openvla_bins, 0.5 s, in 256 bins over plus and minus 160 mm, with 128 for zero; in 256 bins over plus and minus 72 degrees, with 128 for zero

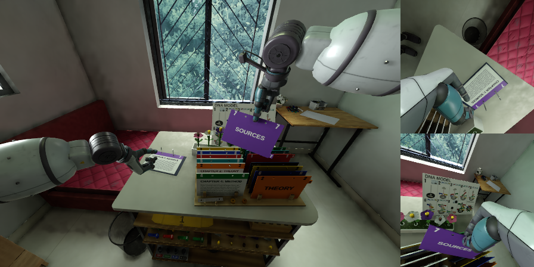R 226 -66 532, -17 87 45, 62 -26 74, 0, tips 21 50 153, 25 66 154, 9 55 79. L -231 112 668, 48 -20 85, 7 -96 -26, 6, tips 22 -39 153, 24 -77 155, 9 -54 92. Base. Head 0 32. Camera 573, 0 -85 -53

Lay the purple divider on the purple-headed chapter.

55 120 146 111 148 161 1 128 128 128 128 128 128 128 128 128 143 101 123 141 174 125 15 128 128 128 128 128 128 128 128 128 128 128 128 128 128
